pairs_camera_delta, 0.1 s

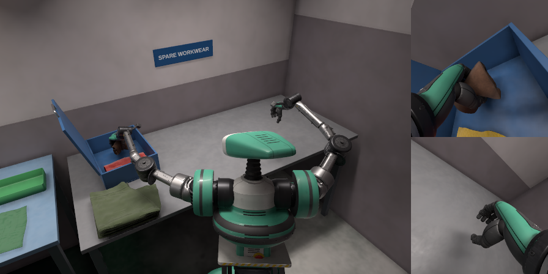R 417 -111 1598, 0 76 65, -26 -63 73, 43, tips 15 18 124, 21 76 125, 4 76 125, -12 76 122, -28 78 109. L -525 58 1663, -9 77 64, 72 49 -49, 19, tips 14 -24 125, 22 -58 126, 4 -58 126, -13 -53 122, -27 -53 110. Base. Camera 1003, -4 -84 -55

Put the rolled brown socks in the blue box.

R: position x=+0 y=+0 z=+0 thumb thumb_x=+0 thumb_y=+0 thumb_z=+0 index index_x=+0 index_y=+0 index_z=+0 middle middle_x=+0 middle_y=+1 middle_z=+0 ring ring_x=-1 ring_y=+0 ring_z=+0 little little_x=+0 little_y=-1 little_z=+0 | L: position x=+0 y=+4 z=+5 rotation rx=-0.3 ry=+0.3 rz=-0.3 grip=-15 thumb thumb_x=+0 thumb_y=-5 thumb_z=-1 index index_x=+0 index_y=+2 index_z=-1 middle middle_x=+0 middle_y=+0 middle_z=-1 ring ring_x=+0 ring_y=+1 ring_z=+0 little little_x=+0 little_y=+0 little_z=+0 | base forward=+0 left=+0 turn_left=+0.0
